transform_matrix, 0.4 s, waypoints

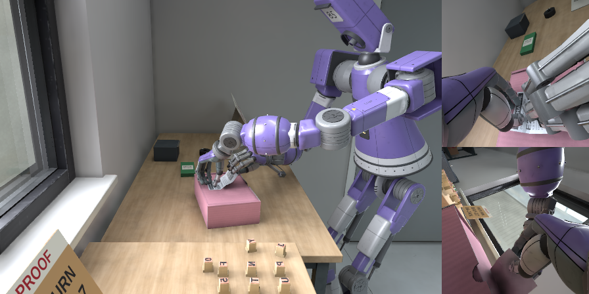R 545 -24 130, 89 8 -46, 34 56 76, 14, tips 10 33 124, 17 61 125, 3 64 125, -12 59 121. L 618 -47 94, 2 0 -100, -38 92 -1, 16, tips 15 -33 123, 21 -64 125, 4 -64 125, -12 -66 121. Base. Camera 945 968 569, -32 -90 -31, -95 33 2
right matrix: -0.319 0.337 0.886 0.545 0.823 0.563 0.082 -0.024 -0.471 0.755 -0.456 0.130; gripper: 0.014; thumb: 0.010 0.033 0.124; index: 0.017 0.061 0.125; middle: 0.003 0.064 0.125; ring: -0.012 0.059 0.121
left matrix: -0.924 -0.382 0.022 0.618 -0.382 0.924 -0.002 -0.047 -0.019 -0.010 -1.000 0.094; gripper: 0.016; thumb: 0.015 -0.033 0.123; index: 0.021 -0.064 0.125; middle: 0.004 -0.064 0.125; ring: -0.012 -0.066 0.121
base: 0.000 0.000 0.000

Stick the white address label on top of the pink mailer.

right matrix: -0.319 0.337 0.886 0.547 0.823 0.562 0.083 -0.023 -0.470 0.755 -0.457 0.132; gripper: 0.052; thumb: 0.017 0.011 0.123; index: 0.021 0.075 0.125; middle: 0.004 0.075 0.125; ring: -0.012 0.076 0.121
left matrix: -0.924 -0.382 0.017 0.617 -0.382 0.924 0.006 -0.045 -0.019 -0.001 -1.000 0.089; gripper: 0.022; thumb: 0.015 -0.029 0.125; index: 0.021 -0.066 0.126; middle: 0.004 -0.065 0.125; ring: -0.012 -0.067 0.121
